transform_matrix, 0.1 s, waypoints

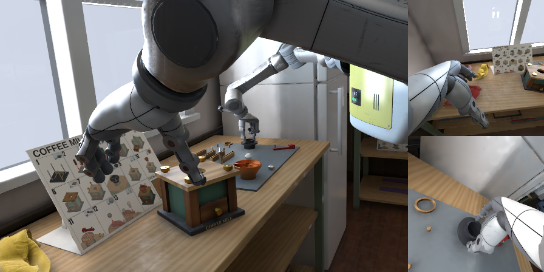R 306 -828 53, -2 -1 -100, -71 -70 2, 38, tips 13 14 134, 16 88 135, 7 47 80, -11 43 71. L 582 417 343, -9 -50 -86, -94 33 -10, 104, tips 9 10 133, 25 -112 135, 6 -113 135, -11 -113 131. Base. Camera 514 845 473, 0 -97 -23, -100 2 -8
right matrix: 0.704 -0.710 -0.019 0.306 -0.711 -0.703 -0.013 -0.828 -0.004 0.023 -1.000 0.053; gripper: 0.038; thumb: 0.013 0.014 0.134; index: 0.016 0.088 0.135; middle: 0.007 0.047 0.080; ring: -0.011 0.043 0.071
left matrix: -0.336 -0.938 -0.091 0.582 -0.797 0.334 -0.503 0.417 0.502 -0.096 -0.860 0.343; gripper: 0.104; thumb: 0.009 0.010 0.133; index: 0.025 -0.112 0.135; middle: 0.006 -0.113 0.135; ring: -0.011 -0.113 0.131
base: 0.000 0.000 0.000

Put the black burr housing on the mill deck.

right matrix: 0.704 -0.710 -0.014 0.307 -0.710 -0.705 -0.005 -0.828 -0.006 0.013 -1.000 0.053; gripper: 0.033; thumb: 0.014 0.017 0.134; index: 0.016 0.083 0.135
left matrix: -0.335 -0.938 -0.091 0.582 -0.797 0.334 -0.504 0.418 0.503 -0.097 -0.859 0.343
